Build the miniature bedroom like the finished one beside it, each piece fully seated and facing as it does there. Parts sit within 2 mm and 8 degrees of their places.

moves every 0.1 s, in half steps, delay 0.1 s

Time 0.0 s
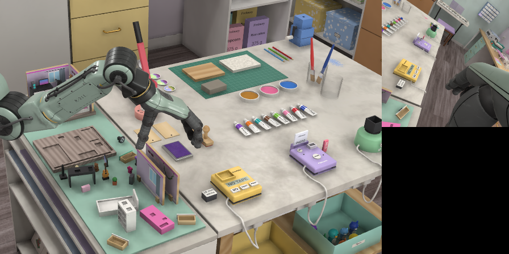C532 R496712578500600500595500532115t519487648i527625649m505626650r484626645e399702582

hold
Rm500498500
Ri497500500m500477498r500488501
Ri495500500m501448482r500451492
Ri493500499m502435455r502430465
Rm502453450r503440438
Rm502479464r504471444
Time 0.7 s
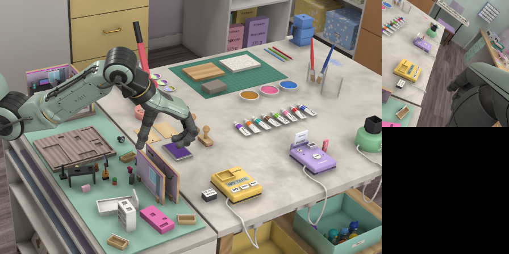C532 R496712578500600500595500532083t519487647i521622650m507557609r485554611e399702582

Rm501495485r501494469
Rm501498492
Ri500501500m500500494r500500498
R495508502500498500500t500503501i500497500
R486520506500494500500t500507501i500494500
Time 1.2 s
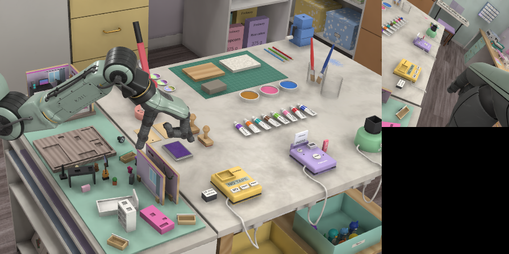C532 R496712579500600500595500532080t520487647i520621650m508552591r487548580e399702582

R477538511496480498500t500510501i500491500
R470556512495460497500t500511500i500490500
R467566513493444496500t500510500i500490500
R467570513494434495500t500510500i500489500
R470568512495430493500t500511500i500495500
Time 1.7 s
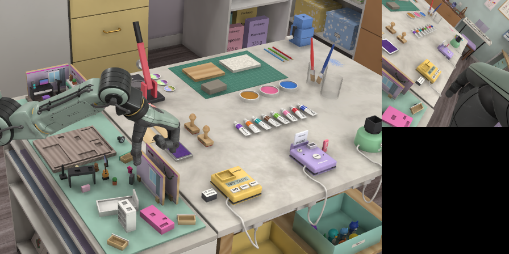C532 R488726581503600496578500563058t520502649i520606650m508553590r487548580e392706582

R470564512496428491500t500505500i500496500
R471562510496426491500t500504500
R471562510496424491500t500501500i500497500
R471560508498426490500t500508500i500492500m500500498r500500498
R471560508501428489500t500502500i499500500m500500499r500500499
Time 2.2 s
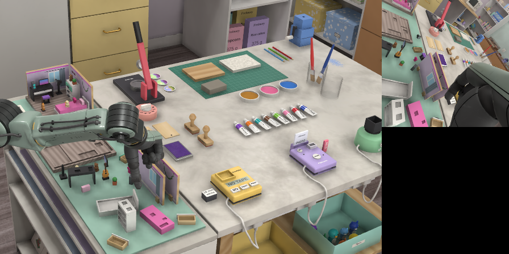C532 R480744585515599498518499598047t520510649i520600650m508553590r487548580e391707580

R471562508501430489500m500500501
R469566509501432489500m500500501r500500501
R469566509502440492500
R471562510503452495500
R479554507502468496500
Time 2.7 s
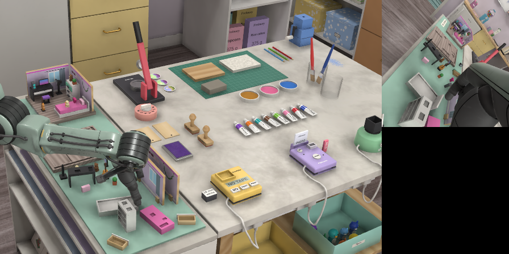C532 R472764588522597513453499588045t520512649i519600650m508553590r487548580e396703580

R487544505
R492530503
hold
hold
hold
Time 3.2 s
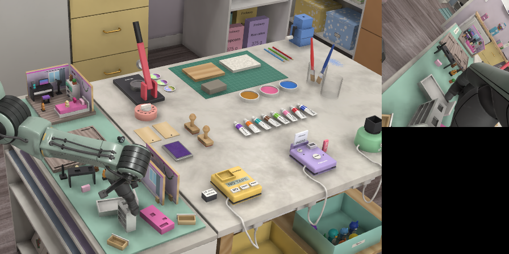C532 R469771589522597514448499586045t520512649i519600650m508553590r487548580e395704580

hold
R502514501500498500500
R502530501500496500500
R502530501
R500522500
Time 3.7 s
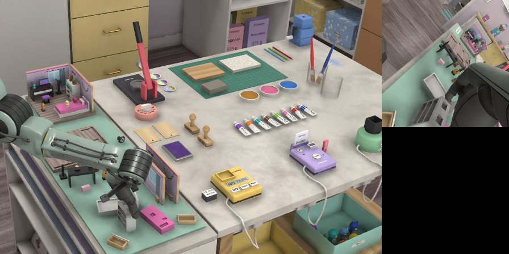C532 R470775589521597515447499585045t520512649i519600650m508553590r487548580e397703580

R500512500
hold
hold
R500500500t499502500i500499500
Rt499505500i500495500
Rt500505500
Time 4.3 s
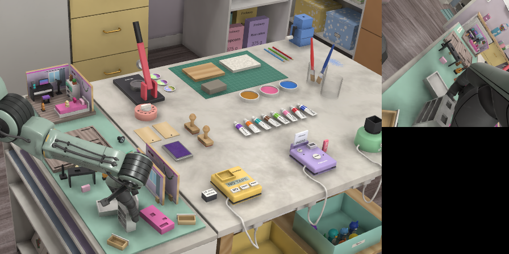C532 R470777589521597515447499585045t520512649i519600650m508553590r487548580e398702580

Rt500505500i500495500
Rt500504500i500495500
Rt500504500i500495500
Rt500504500i500495500
Rt501502500i501497500
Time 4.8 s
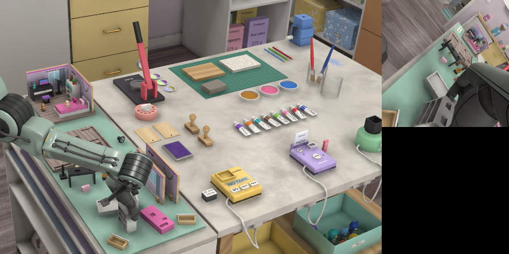C532 R470777589521597515447499585035t519519649i519593650m508552589r487548580e398702580

Rt501506499i501493499m500500497r500500497
Rt501507499m500500496r500500496
Rt500508499i500491499
R500496500t500509499m500500496r500500496
R500490500i501492499m500500496
R500488500m500500496r500500497
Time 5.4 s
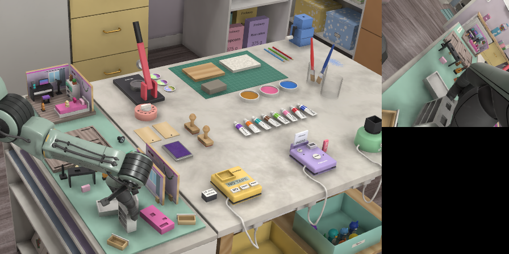C532 R470777589521597515447499585034t519519649i519592650m508553584r487548575e398702580

R500490500t500508499m500500496r500501497
hold
Rm500500496r500501497
hold
Rm500501497r500501497
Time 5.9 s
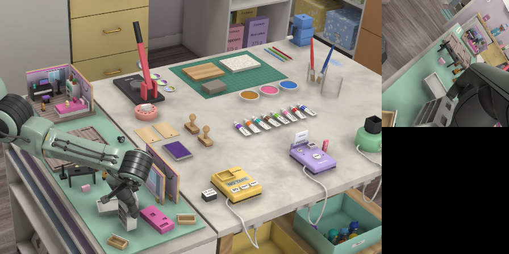C532 R470775589521597515447499585034t519519649i520592650m508553578r487550570e397702580

R499496502
R494480513500502500500
R488464525500504500500r500502499
R478466545500512500500
R471474559500522500500
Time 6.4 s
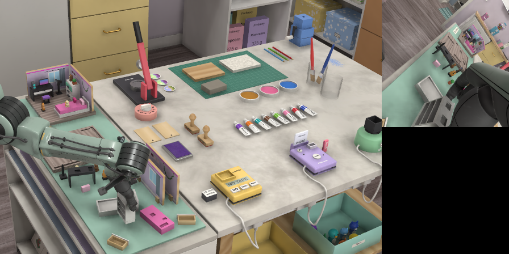C532 R468770593522597514449499586034t519519649i520592650m508554576r487551567e394705582

R466478568503528499500
R464480573503534499500
R460482576503538499500
R459482582504544497500
R456482588504552497500
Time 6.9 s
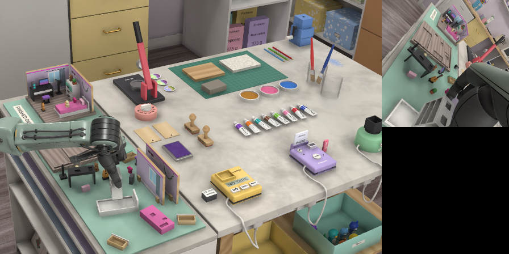C532 R458763614527596506484499599034t519519649i520592650m508554576r487552567e368719593

R456482588504554497500
R458482584504554497500
R462482581502552496500
R465486574502548496500
R468488569503544495500
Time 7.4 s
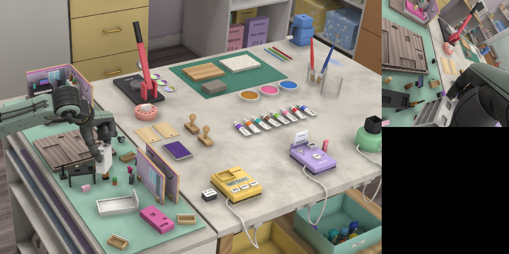C532 R447758635528596493529498596034t519519649i520592650m508554576r487552567e346724598

R469490567502542496500
R470494565502540496500
R471496564502538496500
R470500565501536498500
R469508567501534498500
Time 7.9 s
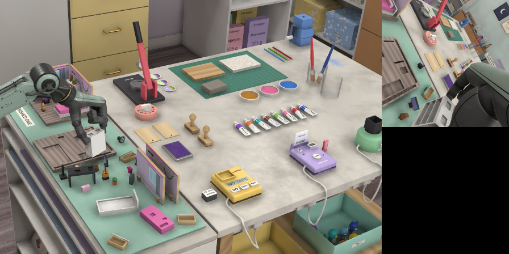C532 R438757655526595482566496575034t519519649i520592650m508554576r487552567e335724597

R469514567502532496500
R471524564501530498500
R473546558500526500500
R480560546501518498500
R489554526501508498500
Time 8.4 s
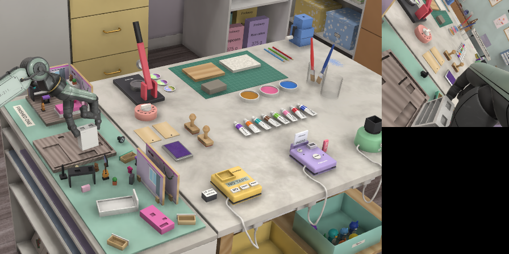C532 R431765670522594476583495556034t519519649i520592650m508554576r487552567e338724599

R494540508
R497518501
hold
R500500500
hold
hold
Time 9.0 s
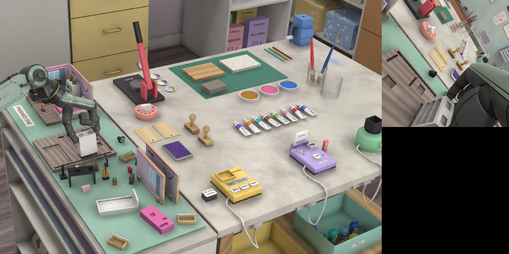C532 R429772672522594476584494555034t519519649i520592650m508554576r487552567e339724600

R500500500499500502500
R499502502
R501506503499502502500
R502506501
R500506500
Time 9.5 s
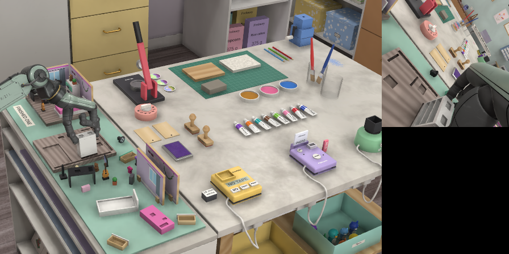C532 R429773672521594475584496554034t519519649i520592650m508554576r487552567e339724601

R498504499
R497502501
R498504499503500504500
R504506497504500509500
R507506495506500510500t503508499
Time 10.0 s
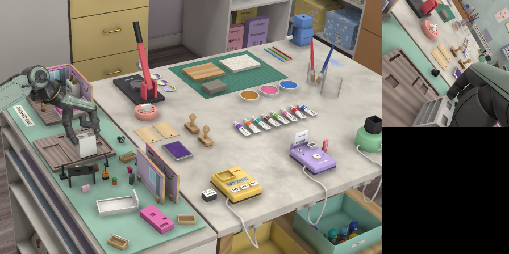C532 R429774672518595476584497554034t518520648i519592650m508554576r487552567e339724601

R506508496505500507500
R505510498503500504500
R503508499501500503500
hold
hold
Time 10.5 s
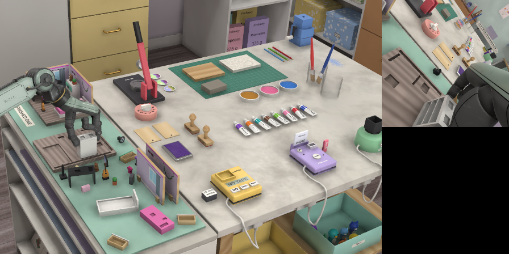C532 R430775672514597479584499554034t520519648i519592650m508554576r487552567e340724601

R500496500
R500492500499500497500
R496490504493502487500
R489490508487502480500t499508499
R492494507491502487500
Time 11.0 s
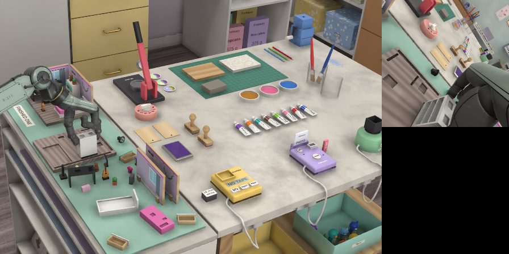C532 R430773672520595475585496553034t521519648i519592650m508554576r487552567e340724601

hold
hold
hold
hold
R501500498498498499500
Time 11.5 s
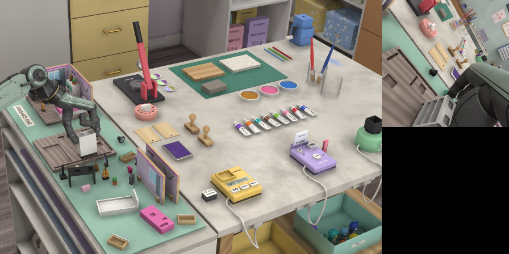C532 R429773672523593473585495553034t520519648i520592650m508554576r487552567e339724601

R503502499
R502504501
R502506501
R502508501
R500506500
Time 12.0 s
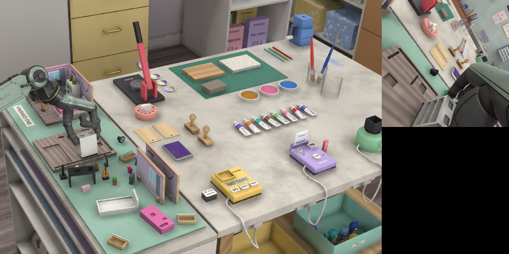C532 R430774672524593472584495554034t520519648i520592650m508554576r487552567e339724601

R497502501
R496502500502500501500
R502502496504500506500
R507504495506500510500
R506508496506500510500
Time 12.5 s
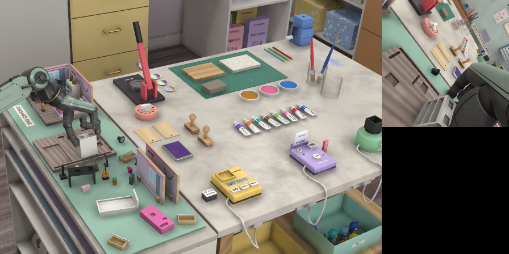C532 R430775672521594474584496554034t520519648i519592650m508554576r487552567e339724601

R506508496504500506500
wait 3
Rt500506500i501494500
Rt500502500i500498500
Rt500499500i500501500
hold
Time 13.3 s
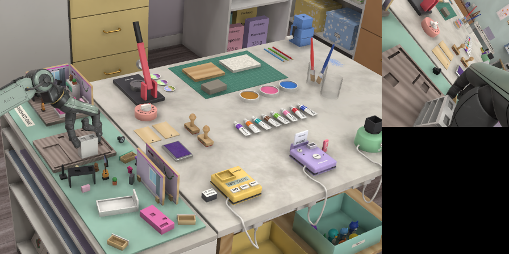C532 R431776672517596476584498553036t520518648i519593650m508554576r487552567e340724602

R500502500t500499500i500501500
Rt500499500i500501500
Rt500497500i500503500
Rt500495500i500505500m500499504r500498503
Rt500496500m500499508r500497507
Rt500498500i500503500m500498509r500497508
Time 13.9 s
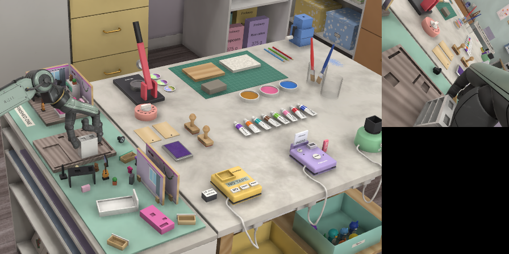C532 R431777672517596476584498553042t520514648i519597650m508553578r487551569e340724602

R500496500m500500507r500498508
R502480496500498500500m500500505r500499506
R504462488500494500500m500501504
R514454467498482499500
R525456445495470497500
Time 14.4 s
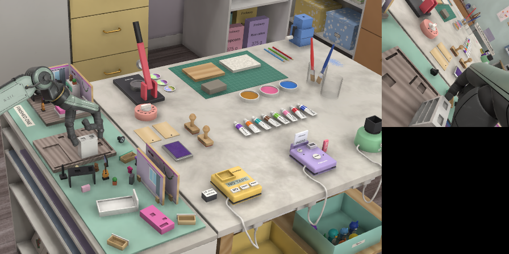C532 R431772671518596477583498555043t520513648i519599650m508552588r487548579e340724601

R527474437496466496500
R528490440496466496500
R527500442496464496500
R525504445494464495500
R521508448494464495500
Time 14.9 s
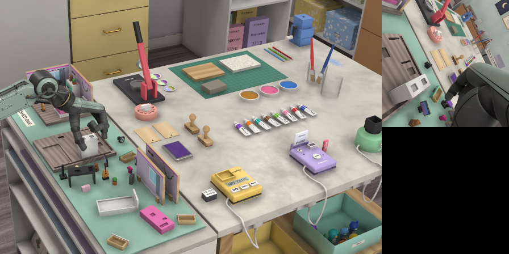C532 R439766655528594481562498579044t520513648i519599650m508553589r487548579e334724596

R521510448496462496500
R522512446496462494500
R523512449496462494500
R523512449496462494500
R526512444497460492500
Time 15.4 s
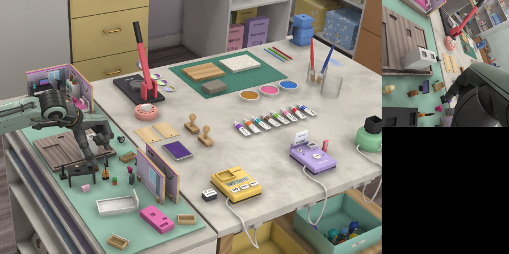C532 R445769641539592490530498595044t520513648i519599650m508553589r487548579e335724597

R528516438497458492500
R531516433497456492500
R536518424499454493500
R538520419499456493500
R537518420498464495500
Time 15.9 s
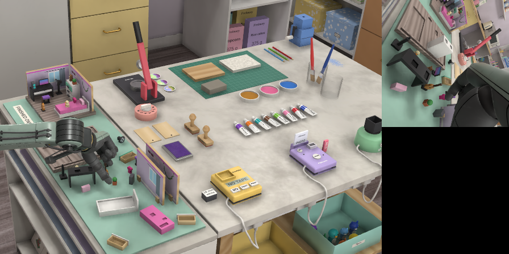C532 R454773624547588507488498599044t520513648i519599650m508553589r487548579e349723597

R531518433499476497500
R523520453497488501500
R513520473
R506512487
hold
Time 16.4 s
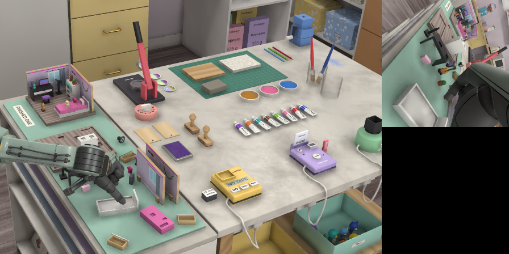C532 R461778608547587517469499595044t520513648i519599650m508553589r487548579e365720591

hold
R499502502
R498516504
R497530505499502497500
R498536504
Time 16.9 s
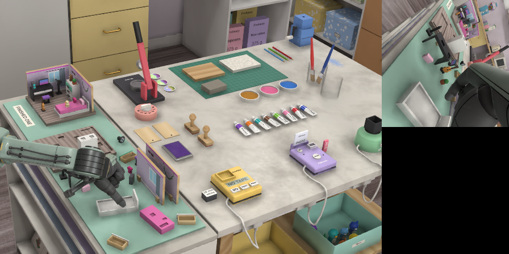C532 R461781608547587516469499595044t520513648i519599650m508553589r487548579e364720591

R499534502
R500528500
R500520500
R500510500
hold
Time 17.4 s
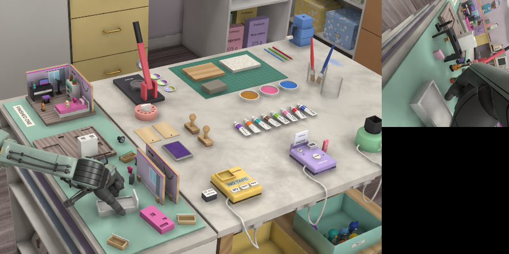C532 R461788609548586515470500595044t520513648i519599650m508553589r487548579e365720591

hold
Rt500503500i500498500
Rt500506500i500495500
Ri500495500
Rt500505500i500495500
Rt500504500i500495500
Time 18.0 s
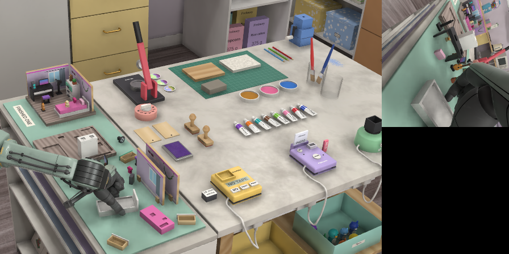C532 R461789609548586515470500595037t520517648i519595650m508553589r487548579e365720591

Ri500495500
Rt500499500i500499500
Rt500503500i500496500m500500499r500500499
Rt500507499i501493499m500500496r500500496
hold
Rt501509499i501492499m500500496r500500496
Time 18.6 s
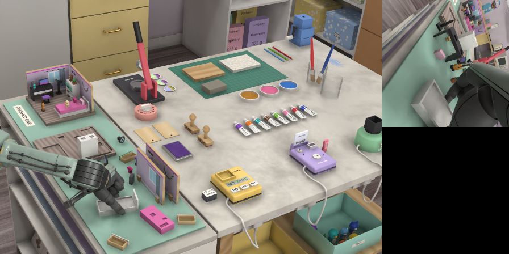C532 R461789609548586515470500595033t519520649i520591650m508553587r487548577e365720591

R500496500m500500496r500500497
R500490500m500500496r500500497
R500488500m500500496r500501497
R500490500m500500496r500501497
hold
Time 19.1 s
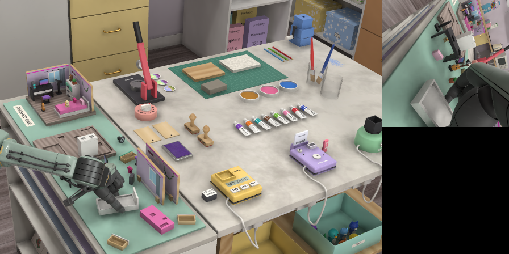C532 R461787609548586515470500595032t520520648i520591650m508553581r487549572e365720591

R500498500m500500497r500501497
hold
Rm500501497r500501498
R498496499
R496478504498504504500t500508499r499502499
